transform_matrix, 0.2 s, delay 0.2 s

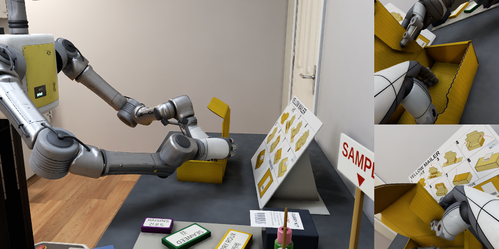R 766 -52 889, 8 96 -26, 100 -8 0, 2, tips 18 46 130, 24 64 134, 7 65 133, -11 65 131. L 680 20 778, 1 0 -100, -78 63 0, 79, tips 11 -4 134, 24 -99 135, 6 -100 134, -12 -100 132. Base. Camera 796 -1255 1275, -12 96 -26, 99 12 -1
right matrix: 0.020 0.997 0.080 0.766 0.260 -0.082 0.962 -0.052 0.965 0.002 -0.261 0.889; gripper: 0.002; thumb: 0.018 0.046 0.130; index: 0.024 0.064 0.134; middle: 0.007 0.065 0.133; ring: -0.011 0.065 0.131
left matrix: -0.628 -0.778 0.005 0.680 -0.778 0.628 -0.001 0.020 -0.002 -0.005 -1.000 0.778; gripper: 0.079; thumb: 0.011 -0.004 0.134; index: 0.024 -0.099 0.135; middle: 0.006 -0.100 0.134; ring: -0.012 -0.100 0.132
base: 0.000 0.000 0.000

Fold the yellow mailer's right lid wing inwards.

right matrix: 0.022 0.997 0.078 0.766 0.259 -0.081 0.962 -0.050 0.966 -0.001 -0.260 0.887; gripper: 0.000; thumb: 0.019 0.074 0.117; index: 0.022 0.041 0.124; middle: 0.006 0.055 0.130; ring: -0.011 0.058 0.128
left matrix: -0.626 -0.780 -0.008 0.677 -0.780 0.626 -0.003 0.021 0.007 0.005 -1.000 0.766; thumb: 0.010 -0.004 0.134; middle: 0.006 -0.099 0.136
